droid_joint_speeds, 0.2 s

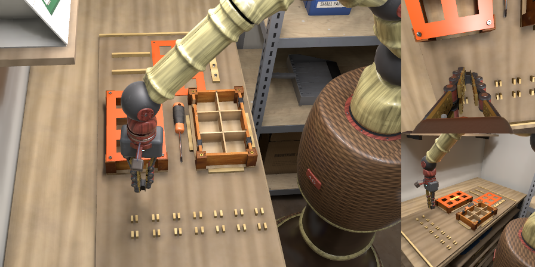R joints 11 25 33 77 0 45 108, 657 -122 95, 1 0 -100, -87 49 -1, 12. Torso joints 299. Base. Camera 978 623 1208, -35 -55 -75, -87 48 5

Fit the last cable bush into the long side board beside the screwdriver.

[0.13, -0.27, 0.00, 0.20, -0.06, 0.12, -0.12, 1.00, 0.000, 0.000, 0.000, 0.00]
